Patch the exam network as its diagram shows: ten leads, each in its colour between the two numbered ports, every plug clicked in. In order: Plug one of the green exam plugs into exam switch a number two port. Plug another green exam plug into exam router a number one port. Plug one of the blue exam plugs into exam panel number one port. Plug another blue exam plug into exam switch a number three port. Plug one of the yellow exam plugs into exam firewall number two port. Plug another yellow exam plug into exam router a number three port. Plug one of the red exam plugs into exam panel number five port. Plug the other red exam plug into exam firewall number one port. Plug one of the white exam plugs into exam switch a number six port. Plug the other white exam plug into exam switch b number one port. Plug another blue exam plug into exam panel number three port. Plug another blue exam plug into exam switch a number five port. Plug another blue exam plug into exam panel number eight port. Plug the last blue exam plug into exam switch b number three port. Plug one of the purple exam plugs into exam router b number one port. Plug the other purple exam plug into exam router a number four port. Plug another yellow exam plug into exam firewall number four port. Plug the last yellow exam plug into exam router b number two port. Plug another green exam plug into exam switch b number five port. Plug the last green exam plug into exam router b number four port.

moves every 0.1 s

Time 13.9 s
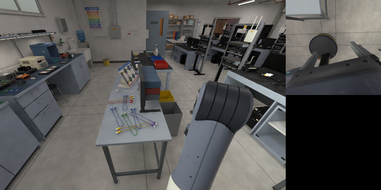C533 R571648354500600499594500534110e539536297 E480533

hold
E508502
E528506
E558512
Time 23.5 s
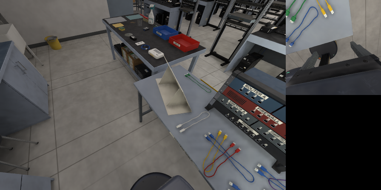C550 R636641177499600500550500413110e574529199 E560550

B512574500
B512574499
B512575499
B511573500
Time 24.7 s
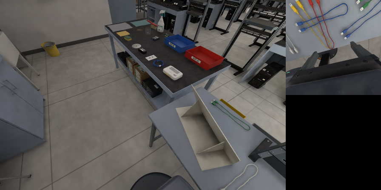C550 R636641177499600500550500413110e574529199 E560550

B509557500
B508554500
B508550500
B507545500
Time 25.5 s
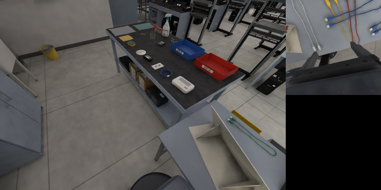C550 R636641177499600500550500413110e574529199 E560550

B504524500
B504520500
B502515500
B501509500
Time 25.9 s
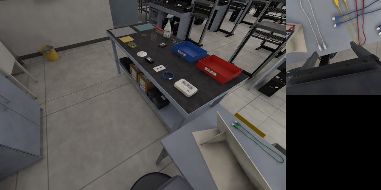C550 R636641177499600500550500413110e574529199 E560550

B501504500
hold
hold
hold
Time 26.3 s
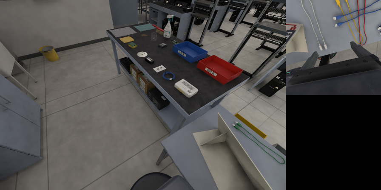C550 R636641177499600500550500413110e574529199 E560550

E497500
E482499
E456497
E423495
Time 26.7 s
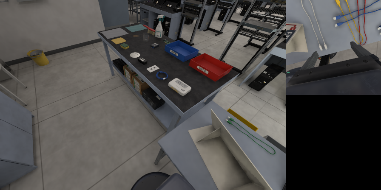C549 R640641192499600500559500419110e577529207 E554550

E392493
E368492
E353491
E346490
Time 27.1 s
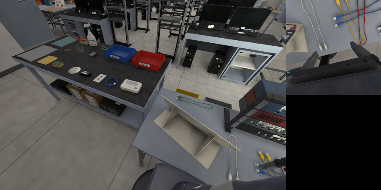C547 R637642276499600500593500464110e576530255 E521548

E350490
E362491
E385493
E414495
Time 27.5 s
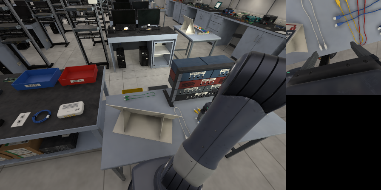C545 R588643346500600499598500521110e548531294 E488545

E447497
hold
hold
hold
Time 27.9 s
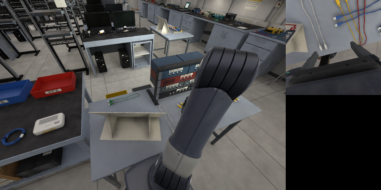C545 R572643357500600499594500534110e539531300 E480545

hold
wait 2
R497498500500498500500
R494497500500495500460
R489495500501491500460
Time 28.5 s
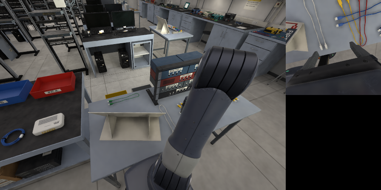C545 R569642357500600499592500539101e538530300 E480545

R484492501501487501460
R480490502501485501460
R478489502501483500460
R476488502501481500460
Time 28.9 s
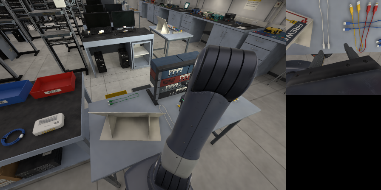C545 R561638358499600501580500560065e534529296 E480545

R476489501501481501460
R477489502501482502465
R477489502501482502500
R476489502501482501500
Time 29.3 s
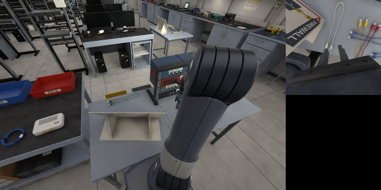C545 R550633359497600502560500580029e530527292 E480545

R476489501501482501500
R477489501501482501500
R477489501500482501500
R477489502500482502500
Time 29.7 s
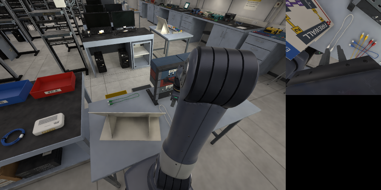C545 R540628360495600501536500593026e526526289 E480545

R476489502501481502500
R477489501501482502500
R477489501500482502500
R477489502500482501500
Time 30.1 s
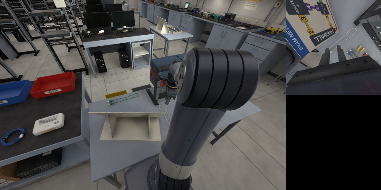C545 R530623360492600500509500600026e524525286 E480545

R476489501500482501500
R477489501500482502500
R477489501500481502500
R477489501500481502500
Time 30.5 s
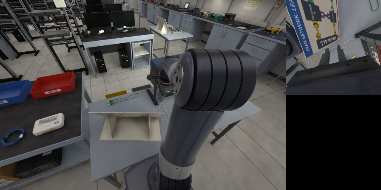C545 R520619361491600498481500598026e522525285 E480545

R477489501500482502500
R477489501499482501500
R477489501499482501500
R477489501499482502500
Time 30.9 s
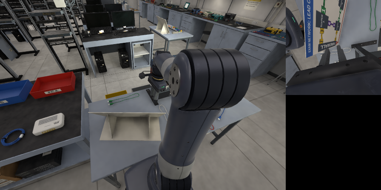C545 R510614361490599494455501589026e521525286 E480545

R478489501500482502500
R478489501500481501500
R478489501499482501500
R478489501499482501500
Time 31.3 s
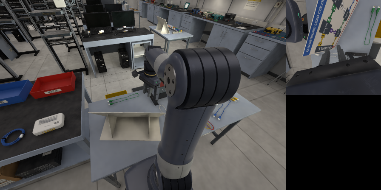C545 R500609362491599490432501573026e519525288 E480545

R478489500499482502500
R478490500499483502500
R478489501499482501500
R479489501499482501500
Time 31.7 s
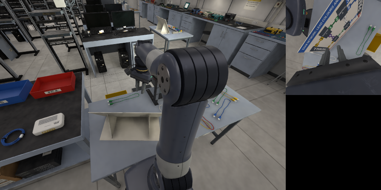C545 R490604362492599487414500552026e516526290 E480545

R478489501499482501500
R478489501498482501500
R479489500498482500500
R479489501499482500500
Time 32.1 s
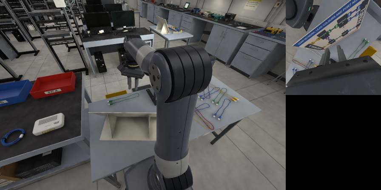C545 R480600363496598483404501526026e513527294 E480545

R479489501499482501500
R479489501499482501500
R479489501499482501500
R481490500498484500500
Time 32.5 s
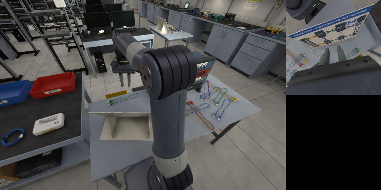C545 R471595363500598480400500499026e508529298 E480545

R484492500499486500500
R488494500499490500500
R493495500499494500500
hold
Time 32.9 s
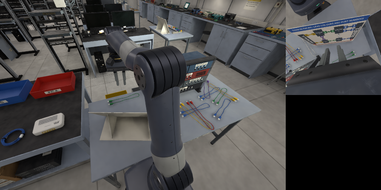C545 R466593364503598479401500486026e505531301 E480545

hold
hold
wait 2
R502499499
hold
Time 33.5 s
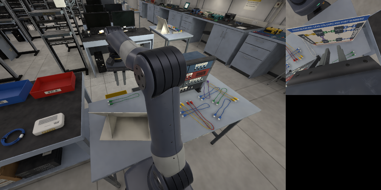C545 R466593363503598479401500486026e505531301 E480545

hold
hold
R499503501500502501500
R498507504499504501500
R495514507497508500500
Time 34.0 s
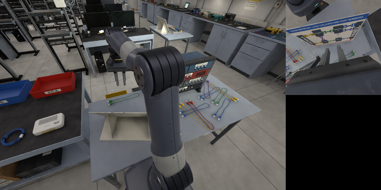C545 R466595365502597478400500491026e504531303 E480545

R492520511496511500500
R490524513495514501500
R489527515494516502500
R488529515494517501500
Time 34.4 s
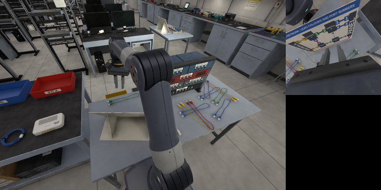C545 R461606371495595470401499513026e501537312 E480545

R488529515494517501500
R488528515494517502500
R488528516494517502500
R488528516494517502500
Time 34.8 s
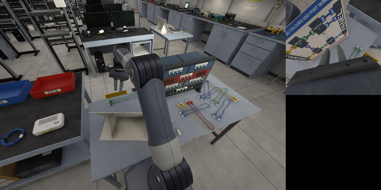C545 R455619378485592463407500538026e498544323 E480545

R487529516495517503500
R487529516495517504500
R487528516495517504500
R487528517495517504500
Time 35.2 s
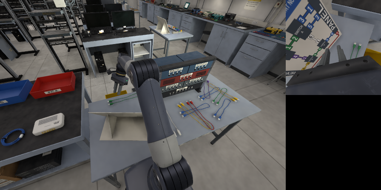C545 R449632385470588462420500561026e497553332 E480545

R487528517496517504500
R487528516496517504500
R487528517497517505500
R487527518497517506500
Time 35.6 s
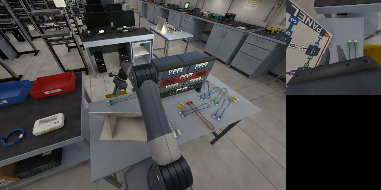C545 R443645393456583466438499579026e496562339 E480545

R487527518497517506500
R487528518498517506500
R487528518498517506500
R488528518498517506500
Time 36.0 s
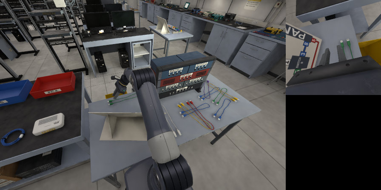C545 R436657401441577476461499592026e496570344 E480545

R488528519498517506500
R489525517498515506500
R490521515499513505500
R493514510500510503500
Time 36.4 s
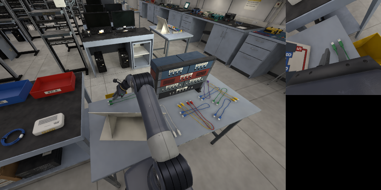C545 R432668408432572487481499598026e495578348 E480545

R496509506500506502500
R499503502500503501500
hold
R501499499
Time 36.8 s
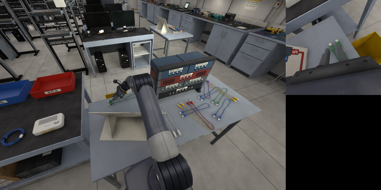C545 R431669409430571490485499599026e495580349 E480545

hold
R500500499500500500503
R499501498
R497504497500499500500
R493508496500498501500
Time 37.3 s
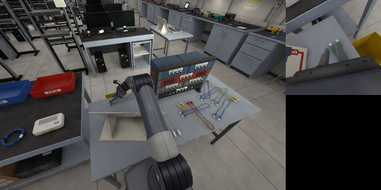C545 R430670409431571490485500599029e494581349 E480545

R491511494500498501500
R490513493500498500500
R490512494500498500500
R492510495
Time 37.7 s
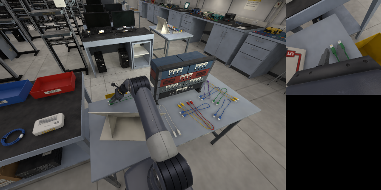C545 R426676407431571487481500598029e492585350 E480545

R495506497
R498502498500500501500
R500500499
hold
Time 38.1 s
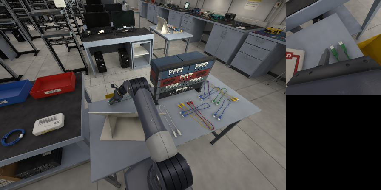C545 R424678406430570487481500598029e491586350 E480545

hold
hold
R502501499
R503503500500499499500
R503504500
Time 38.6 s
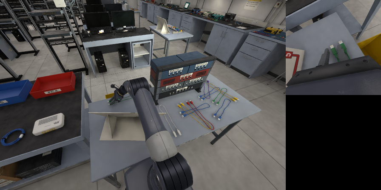C545 R425679406431571486480500598029e491587350 E480545

R502504500
R502504499
R501505499
R500505499
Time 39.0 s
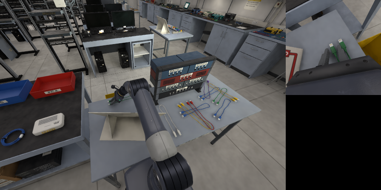C545 R425681406431571486480500598029e491589351 E480545

R500504499
R500502499
hold
hold
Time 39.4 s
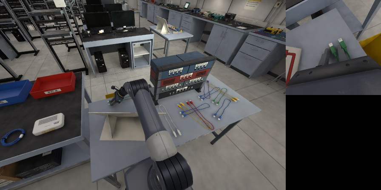C545 R425682406431571486480500598029e491590351 E480545

R501499500500500500471
hold
hold
hold
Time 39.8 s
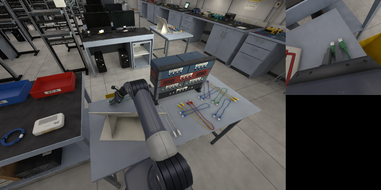C545 R425682406431571486480500598014e491590351 E480545

hold
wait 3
R500496499
R501491499
R504484499500501500500
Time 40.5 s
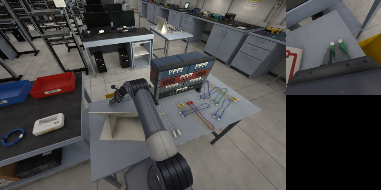C545 R425680406431571486480500598013e491588351 E480545

R510480498500503500500
R520478496500506500500
R530478494500509500500
R540480493500513500500
